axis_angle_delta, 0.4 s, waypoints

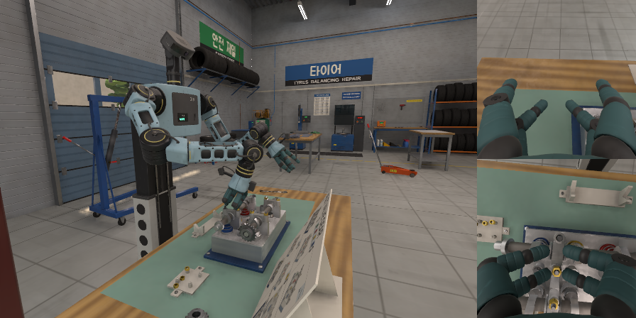R 447 -215 146, -34 -3 -94, -10 100 0, 15, tips 19 -16 109, 19 15 109, -19 15 109, -19 -15 109. L 593 114 245, 70 3 -71, 2 -100 -2, 112, tips 19 66 131, 19 -66 131, -19 -22 132, -19 23 131. Base. Camera 806 -949 463, -40 90 -17, 91 41 -1

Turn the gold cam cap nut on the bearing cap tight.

right position: 1.5 -2.0 0.0; rotation: 0.00 0.01 1.00 63.5; gripper: 1.5; thumb: 0.0 0.0 0.1; index: 0.0 0.0 0.0; middle: 0.0 0.1 0.0; ring: 0.0 0.0 -0.1
left position: 0.0 0.0 0.0; rotation: -0.91 -0.29 -0.30 0.6; thumb: 0.0 0.0 -0.1; index: 0.0 0.0 0.0; middle: 0.0 0.0 0.0; ring: 0.0 0.0 0.0
base: 0.0 0.0 0.0
